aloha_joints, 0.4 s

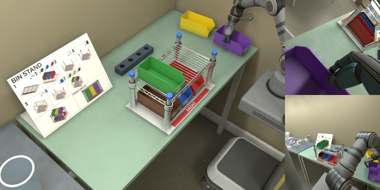R joints 25 42 -7 84 28 71 -136, 452 -173 64, 1 -19 -98, -2 98 -19, 0, tips 13 35 104, 18 44 104, 2 44 104. Torso joints 580. Base. Camera -101 1189 1146, 44 -50 -74, -75 -66 1
[0.445, 0.734, -0.128, 1.466, 0.492, 1.244, -2.381, 0.00, 0.013, 0.035, 0.104, 0.018, 0.044, 0.104, 0.002, 0.044, 0.104, 0.580, 0.000, 0.000, 0.000]

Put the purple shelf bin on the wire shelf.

[0.430, 0.593, -0.132, 1.432, 0.460, 1.396, -2.292, 0.00, 0.018, 0.068, 0.082, 0.015, 0.022, 0.092, 0.004, 0.031, 0.098, 0.580, 0.000, 0.000, 0.000]
